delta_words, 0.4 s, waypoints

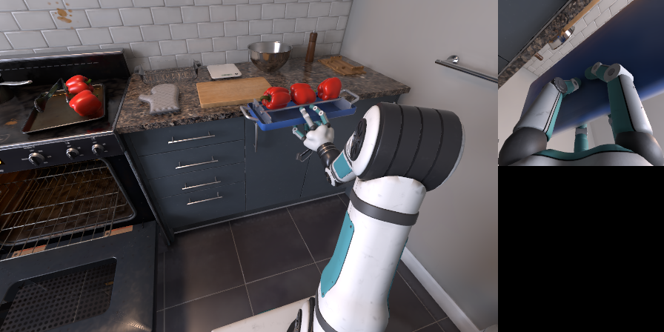R 210 394 721, -28 -28 92, 8 -96 -27, 37, tips 0 -14 149, 29 -16 147, 19 25 154, -19 28 154, -28 -15 147. Base. Head -16 41. Camera 1357, 0 66 75, 100 0 0

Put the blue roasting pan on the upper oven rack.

R left 1 up 5 tipaway 2 tipleft 1 close 15t500520489i495512497m499494499r501493499l506512497 B466584502
